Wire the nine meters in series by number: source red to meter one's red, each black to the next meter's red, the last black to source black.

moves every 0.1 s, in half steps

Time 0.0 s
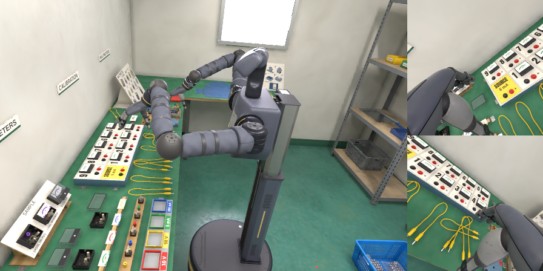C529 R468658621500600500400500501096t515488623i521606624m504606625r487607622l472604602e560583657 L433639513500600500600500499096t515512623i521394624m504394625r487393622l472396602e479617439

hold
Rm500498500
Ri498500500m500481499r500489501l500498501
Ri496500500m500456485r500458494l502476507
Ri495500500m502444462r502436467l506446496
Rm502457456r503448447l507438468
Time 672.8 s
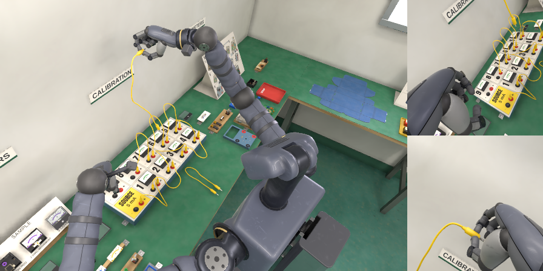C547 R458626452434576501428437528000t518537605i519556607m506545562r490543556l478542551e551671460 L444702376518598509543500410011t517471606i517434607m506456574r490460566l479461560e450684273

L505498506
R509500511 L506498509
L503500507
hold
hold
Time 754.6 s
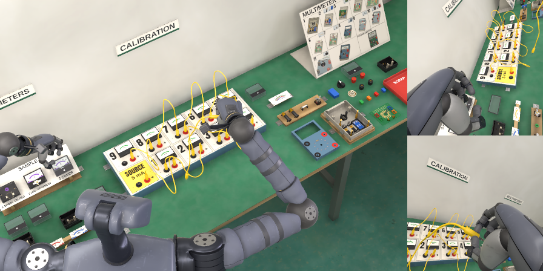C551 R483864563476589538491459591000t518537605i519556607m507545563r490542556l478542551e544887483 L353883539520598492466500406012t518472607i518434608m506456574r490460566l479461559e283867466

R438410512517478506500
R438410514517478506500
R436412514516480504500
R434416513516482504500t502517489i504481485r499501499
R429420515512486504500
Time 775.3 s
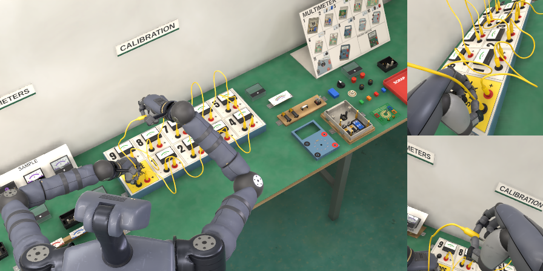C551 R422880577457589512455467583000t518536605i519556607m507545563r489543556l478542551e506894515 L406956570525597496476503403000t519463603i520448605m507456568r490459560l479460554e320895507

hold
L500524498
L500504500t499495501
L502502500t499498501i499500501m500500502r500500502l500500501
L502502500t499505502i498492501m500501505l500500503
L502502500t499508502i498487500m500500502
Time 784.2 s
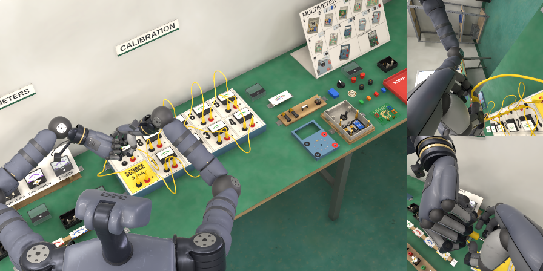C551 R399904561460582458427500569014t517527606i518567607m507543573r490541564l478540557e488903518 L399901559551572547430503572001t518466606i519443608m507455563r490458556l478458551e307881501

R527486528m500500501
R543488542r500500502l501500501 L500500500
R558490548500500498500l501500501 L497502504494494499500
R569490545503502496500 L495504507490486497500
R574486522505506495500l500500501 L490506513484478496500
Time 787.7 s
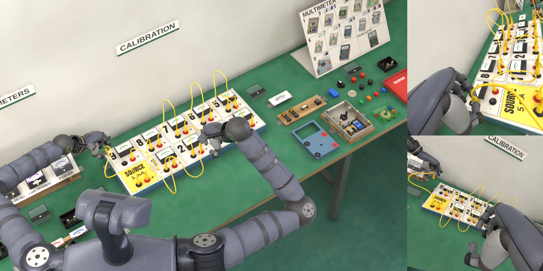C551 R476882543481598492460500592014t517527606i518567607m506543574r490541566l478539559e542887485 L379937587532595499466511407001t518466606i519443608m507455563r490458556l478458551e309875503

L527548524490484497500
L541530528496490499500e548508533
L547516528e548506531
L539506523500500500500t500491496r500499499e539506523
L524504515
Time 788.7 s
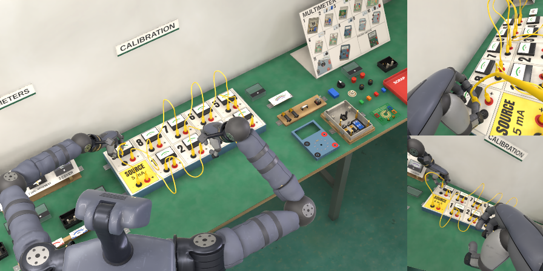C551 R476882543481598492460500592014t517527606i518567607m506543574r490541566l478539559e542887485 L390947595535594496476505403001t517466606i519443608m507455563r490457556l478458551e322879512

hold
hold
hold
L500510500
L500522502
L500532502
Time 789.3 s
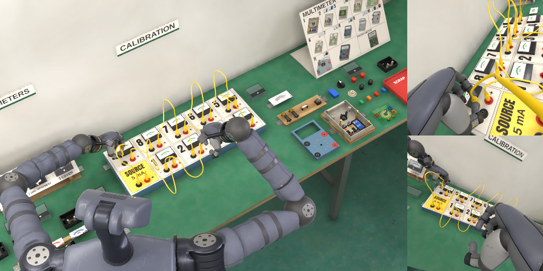C551 R476882543481598492460500592014t517527606i518567607m506543574r490541566l478539559e542887485 L390949595535594496476505403001t517466606i519443608m507455563r490457556l478458551e322880512

L500534502500498500500
L500526500
L500514500
L500504500
hold
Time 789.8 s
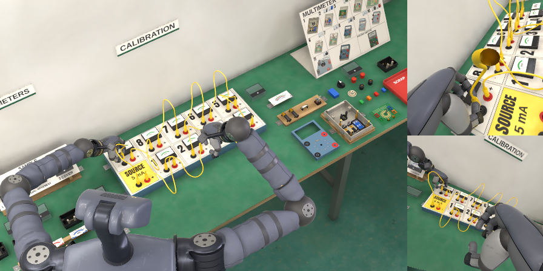C551 R476882543481598492460500592014t517527606i518567607m506543574r490541566l478539559e542887485 L390955595535594497477505403001t517466606i519443608m507455563r490457556l478458551e324884512

hold
L500502498498500500500
L501502496496502501500
L502502498
L500500500500500500500i503512492
hold
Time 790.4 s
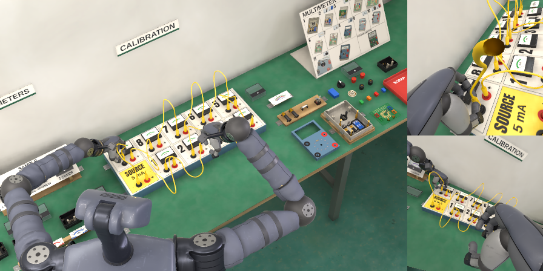C551 R476882543481598492460500592014t517527606i518567607m506543574r490541566l478539559e542887485 L391955595534594495476503403001t517466606i518443608m507455563r490457556l478458551e324884512

hold
hold
L500500500
L500504500
L500510502
L500512502
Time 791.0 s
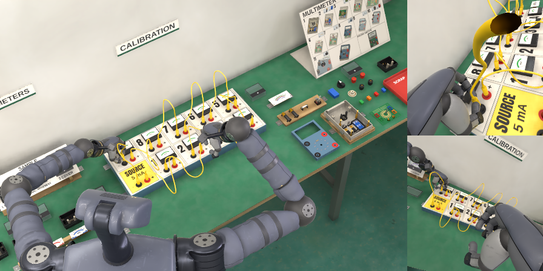C551 R476882543481598492460500592014t517527606i518567607m506543574r490541566l478539559e542887485 L390956595534594495476503403001t517466606i518444608m507455563r490457556l478458551e324885512

L500512500
L500510500
L500508500
L500508498
L502508500t501491496
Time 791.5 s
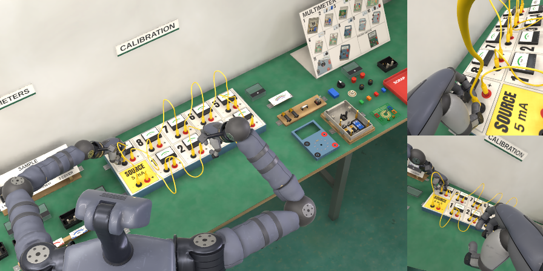C551 R476882543481598492460500592014t517527606i518567607m506543574r490541566l478539559e542887485 L390958595535594495476504403001t517466606i519444608m507455563r490457556l478458551e325886512

L500508500t501490495
L500508500t501487494i503514491
L500510500t502485492i504516489
Lt502483491i504518487
L500510498t502481489i504519485
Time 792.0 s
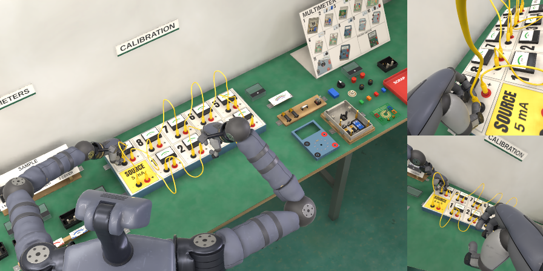C551 R476882542481598492460500592014t517527606i518567607m506543574r490541566l478539559e542887485 L390959595535594495476504403001t518466606i519444608m507455563r490457556l478458551e325887512

L500512498t502479488i505521484
hold
L500512500t502479487
hold
hold
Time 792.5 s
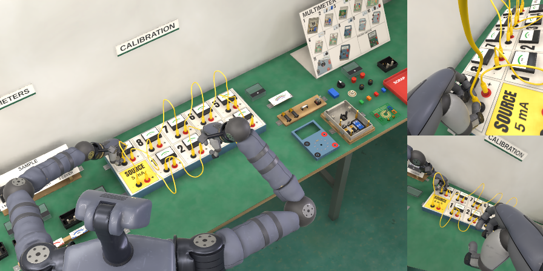C551 R476882542481598492460500592014t517527606i518567607m506543574r490541566l478539559e542887485 L390959595535594495476504403001t518466606i519444607m507455563r490457556l478458551e325888512

L500502500t502480489i505519486
Lt501486493i503514491
L502502500t500495498i501505497
Lt500501500i500499500
Lt500502500i500498500
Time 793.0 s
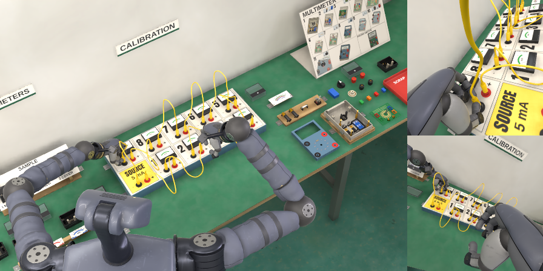C551 R476882543481598492460500592014t517527606i518567607m506543574r490541566l478539559e542887485 L390959595535594495476503403002t518466606i519443608m507455563r490457556l478458551e325887512

Lt500504501i500497500
Lt500504501i499497500
Lt500503500
Lt500499499i499497500m500501505r500501502l500500502
L500496498m500501506r500502506l501502505
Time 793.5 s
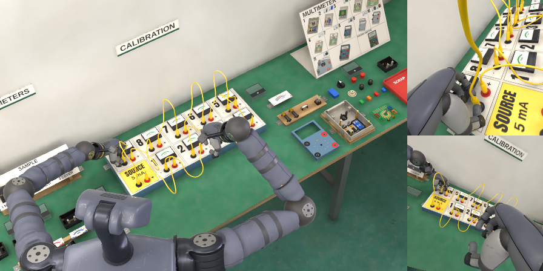C551 R476882543481598492460500592014t517527606i518567607m506543574r490541566l478539559e542887485 L390960595535594495476503403007t518470606i518439608m507456565r490458557l478458552e325888512

L500488498499500506500i500498500m499500506r500501504l500502503
L500480500500500512500m499500506r500501507l501502505
L500474502500500516500m500500505l500500503
L500476500498500516500m500501504r500501505
L500484500499500510500m500500502r500500502l500500502
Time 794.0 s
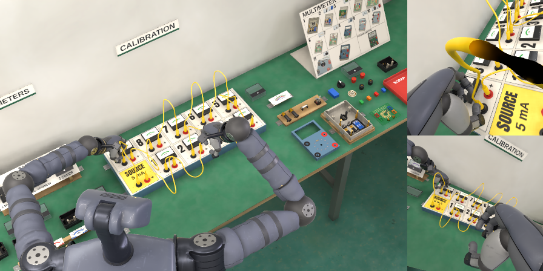C551 R476882543481598492460500592014t517527606i518567607m506543574r490541566l478539559e542887485 L390955595525597494476500403007t518469606i518437608m506457573r490460565l478460557e327881514

R500500500 Lr500500501
hold
Lt500496500i500504500l501501501
Lt500495500i500505500
hold
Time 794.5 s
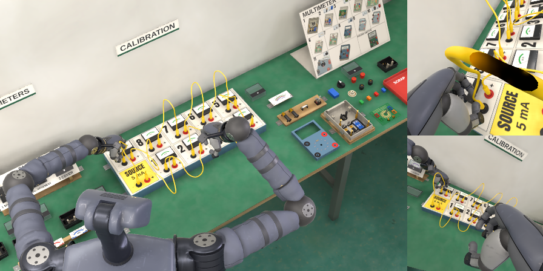C551 R476882543481598492460500592014t517527606i518567607m506543574r490541566l478539559e542887485 L390954595523597494476500403001t518465606i518441608m506457574r490460566l479461559e327881514

Li501505500
Li501505500
Lt500499500i501505500
Lt500498500i501505499
Lt500497500i501505499
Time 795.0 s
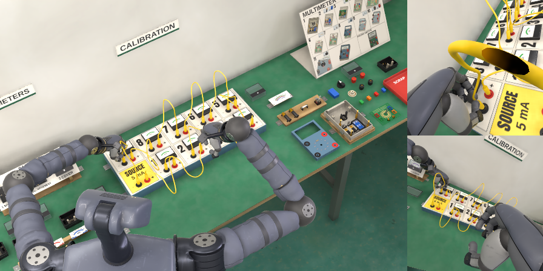C551 R476882543481598492460500592014t517527606i518567607m506543574r490541566l478539559e542887485 L390954595523597494476500403000t518463606i519446608m506457574r490460566l479461559e327881514

Li500505499
Lt500501500i500501499
Lt500497498i500504497
Lt500493497i501507496m500500497r500500497l500500498
Lt501491496i502509495l501500497
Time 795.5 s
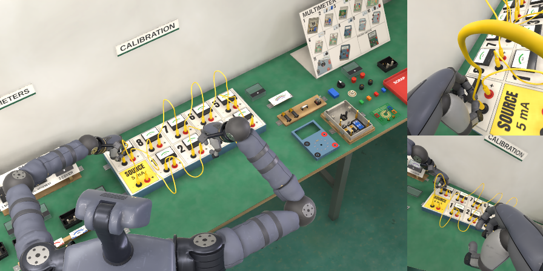C551 R476882543481598492460500592014t517527606i518567607m506543574r490541566l478539559e542887485 L390954595523597494476500403000t518463606i519447608m506456572r490460564l479461558e327881514

Lm500500497r500500497
Lm500500497r500500497l501499497
Lm500500497r500500497
Lm500500497l500500498
Lm500500497r500500497l500500498
hold
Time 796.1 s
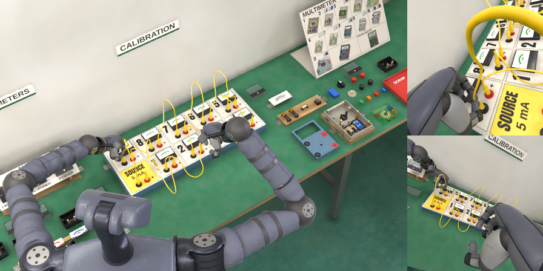C551 R476882543481598492460500592014t517527606i518567607m506543574r490541566l478539559e542887485 L390954595523597494476500403000t518463606i519447609m506456567r490460559l479461554e327881514

L500506500m500500497r500499497l500499498
L500512500
L500518498m500500497l500499498
L500524498
L500526498m500499498r500499499l500499499
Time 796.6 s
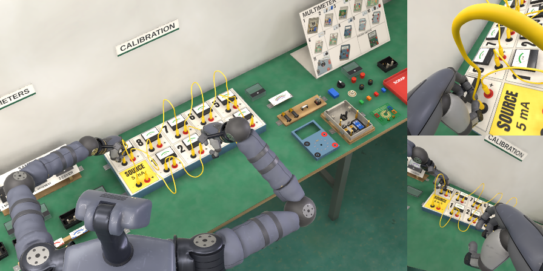C551 R476882542481598492460500592014t517527606i518567607m506543574r490541566l478539559e542887485 L390956595524597495476501403000t518463606i519447608m506456564r490459557l478459551e327882514

L502526498
L503532496
L503536496r499499499
L504540497
L506536497e512510504
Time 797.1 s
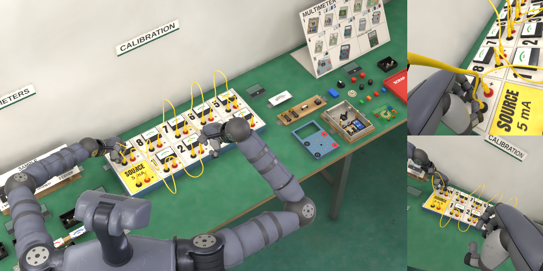C551 R476882542481598492460500592014t517527606i518567607m506543574r490541566l478539559e542887485 L390957595524597496476502403000t518464605i519447607m506455563r490458556l478459551e328883514

L507536495
hold
hold
hold
L502518498
L500504500t501490498i502508497r500499500
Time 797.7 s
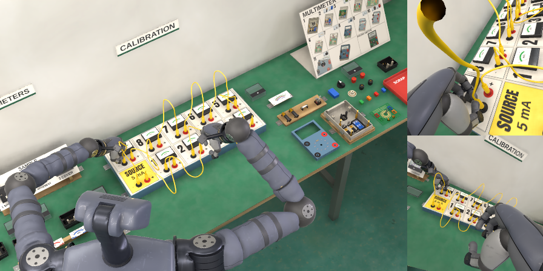C551 R476882542481598492460500592014t517527606i518567607m506543574r490541566l478539559e542887485 L390957595524597495476501403000t518464605i519447607m506455563r490458556l478459551e328883514

L500502500t501497504i500500505m500500502r500500502l500501501
L502502500t499516515i497480515m500501506r500502506l501501503
L502502498t497528517i496467516m500501510r500502505l501502507
L502504500t495535515i496468511m500501509r500502507l501501505
L495494505t498522505i497478503m500500506
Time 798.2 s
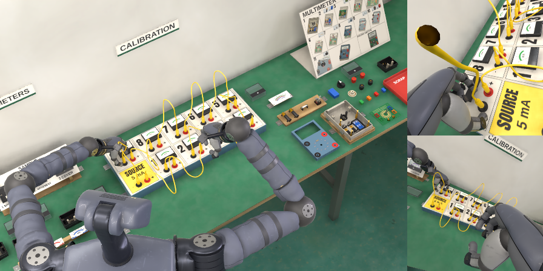C551 R476882542481598492460500592014t517527606i518567607m506543574r490541566l478539559e542887485 L390957595523597494476500403027t517482622i518423624m506457570r490459561l479460556e328882514

L483484506r500500504l500500502
L471468504
L467448506l500500502
L469424508e475458491
L475412507
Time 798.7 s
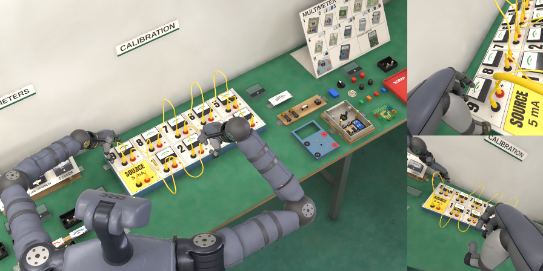C551 R476882543481598492460500592014t517527606i518567607m506543574r490541566l478539559e542887485 L383946597524597494476500403050t515498624i515409625m506456574r490460566l478461559e323877512

L481410504
L486420502
L492436503
L494458501
L498472500
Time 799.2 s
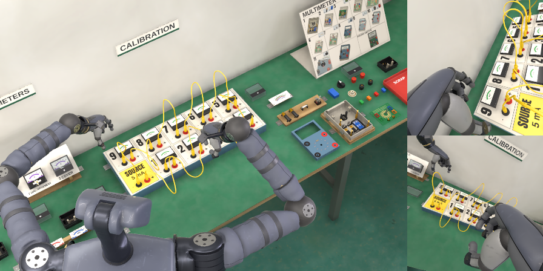C551 R476882543481598492460500592014t517527606i518567607m506543574r490541566l478539559e543886485 L379927598523597494476500403050t515498624i515408625m506456574r490460566l478461559e319869510

L500478500
L500478500
L500478500
L500478500
L500478500e500484498
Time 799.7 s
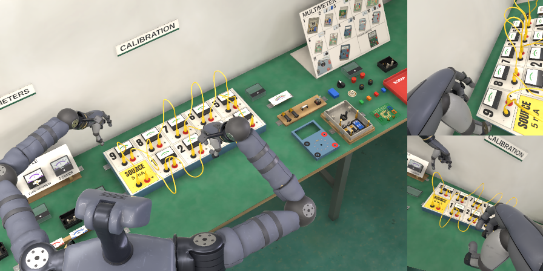C551 R476882543481598492460500592014t517527606i518567607m506543574r490541566l478539559e543886485 L379921598523597494476500403050t515498624i515408625m506456574r490460566l478461559e319866510

L500478500
L502478500
L500478500
L498478498
L495474491
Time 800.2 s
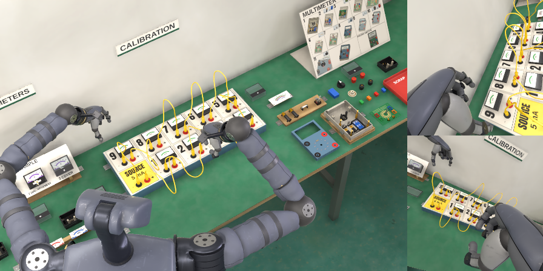C551 R476882543481598492460500592014t517527606i518567607m506543574r490541566l478539559e542887485 L379916598523597494476500403050t515498624i515408625m506456574r490460566l478461559e318863510

L492466483500502500500
L485454464502504502500
L475444446502506502500
L467442429500508502500e444468450
L464446421500508502500e441470442
